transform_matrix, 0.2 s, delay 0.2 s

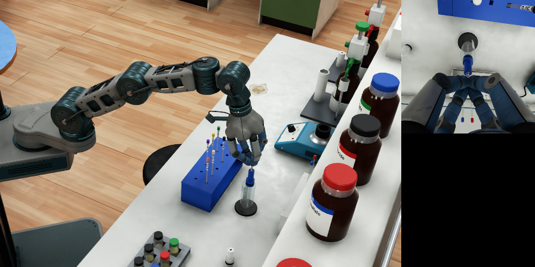R 632 -448 206, 22 -17 -96, 97 14 20, 3, tips 0 -11 159, 11 0 159, 0 11 159, -11 0 159. Camera 99 -1512 1253, 26 73 -63, 95 -30 4
matrix: -0.098 0.971 0.219 0.632 0.976 0.137 -0.171 -0.448 -0.196 0.197 -0.961 0.206; gripper: 0.003; thumb: 0.000 -0.011 0.159; index: 0.011 0.000 0.159; middle: 0.000 0.011 0.159; ring: -0.011 0.000 0.159

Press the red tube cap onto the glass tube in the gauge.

matrix: -0.099 0.971 0.219 0.633 0.976 0.138 -0.171 -0.449 -0.196 0.197 -0.961 0.193; gripper: 0.000; thumb: 0.000 -0.003 0.154; index: -0.001 0.000 0.153; middle: 0.000 -0.001 0.153; ring: 0.001 0.000 0.153
